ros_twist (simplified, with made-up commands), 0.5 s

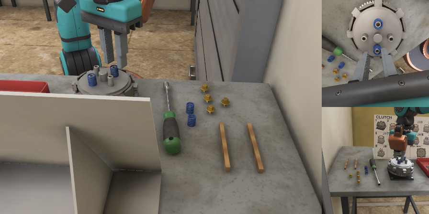R 544 208 115, 0 0 -100, -59 -81 0, 24. Camera 1064 284 391, -79 2 -61, 3 100 0

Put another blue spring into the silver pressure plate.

twist: {linear: {x: 0.041, y: 0.201, z: 0.009}, angular: {x: 0.00, y: -0.01, z: -0.73}}
gripper: {position: 0.024}
